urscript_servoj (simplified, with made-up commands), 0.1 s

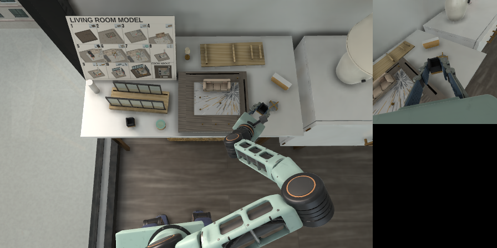R joints 75 69 38 117 12 -57 137, 492 -411 95, 58 -59 -56, -71 -70 0, 33. Torso joints 458. Base. Camera 172 -62 1172, 27 -3 -96, -12 -99 0
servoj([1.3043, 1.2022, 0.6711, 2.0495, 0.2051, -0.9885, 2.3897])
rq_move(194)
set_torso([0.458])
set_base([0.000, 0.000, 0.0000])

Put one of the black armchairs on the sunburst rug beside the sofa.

servoj([1.3086, 1.1854, 0.6808, 2.1667, 0.0824, -0.9902, 2.3745])
rq_move(212)
